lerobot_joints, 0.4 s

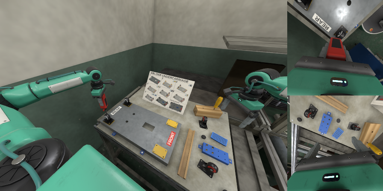R joints 102 34 -96 88 -80 91 -72, 638 -182 264, 0 -1 -100, 82 58 0, 110. L joints 86 94 -84 114 91 -93 -39, 412 541 210, 0 1 -100, -86 -52 -1, 42. Torso joints 612. Base. Camera 120 37 641, 69 41 -60, 51 -86 0
{"right_j1.pos": 101.9, "right_j2.pos": 34.3, "right_j3.pos": -96.5, "right_j4.pos": 87.9, "right_j5.pos": -80.5, "right_j6.pos": 91.2, "right_j7.pos": -72.0, "right_grip.pos": 100, "left_j1.pos": 86.3, "left_j2.pos": 94.1, "left_j3.pos": -83.6, "left_j4.pos": 113.9, "left_j5.pos": 91.0, "left_j6.pos": -92.7, "left_j7.pos": -39.2, "left_grip.pos": 38, "t1.pos": 611.9, "forward.pos": 0.0, "left.pos": 0.0, "turn_left.pos": 0.0}

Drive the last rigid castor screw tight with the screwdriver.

{"right_j1.pos": 101.9, "right_j2.pos": 34.4, "right_j3.pos": -96.4, "right_j4.pos": 88.1, "right_j5.pos": -80.5, "right_j6.pos": 91.2, "right_j7.pos": -72.0, "right_grip.pos": 100, "left_j1.pos": 89.4, "left_j2.pos": 93.1, "left_j3.pos": -77.5, "left_j4.pos": 113.2, "left_j5.pos": 94.2, "left_j6.pos": -101.2, "left_j7.pos": -37.6, "left_grip.pos": 29, "t1.pos": 612.0, "forward.pos": 0.1, "left.pos": 0.0, "turn_left.pos": 0.0}
